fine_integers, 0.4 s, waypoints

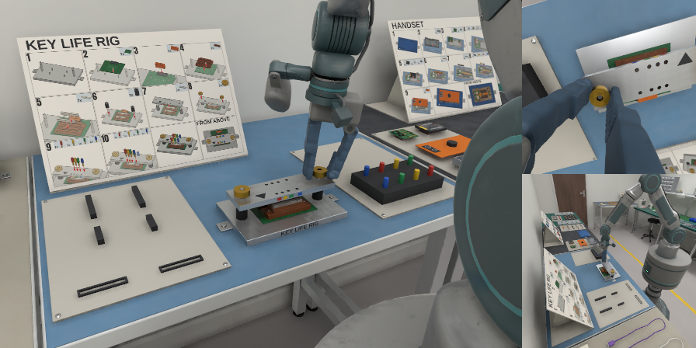R 547 19 64, 2 8 -100, 18 98 9, 25. Base. Camera -105 198 396, 88 -11 -45, -12 -99 2
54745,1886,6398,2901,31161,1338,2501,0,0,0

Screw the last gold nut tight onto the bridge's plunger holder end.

55666,1241,6564,16286,26251,1223,1630,5,-5,0
